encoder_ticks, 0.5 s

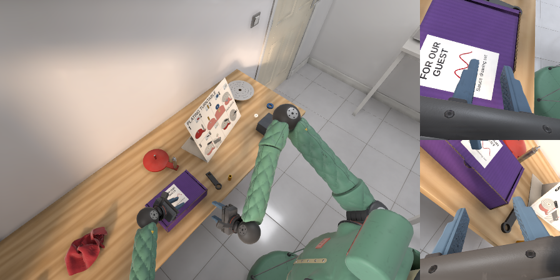R joints 113 8 -100 127 -123 100 61, 581 170 177, 82 -2 -57, 49 -51 71, 59. L joints 104 63 -107 107 -42 54 -64, 744 240 113, 0 -77 -64, -100 -1 0, 30. Torso joints 544. Base. Camera 385 471 1249, 36 -43 -82, -73 -68 4
3334,2134,915,3496,645,3183,2739,59,3232,2763,836,3263,1576,2661,1322,30,544,0,0,2048

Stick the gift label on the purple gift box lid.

3333,2136,915,3497,642,3181,2742,70,3324,2927,821,3337,1525,2624,1473,30,544,0,0,2048
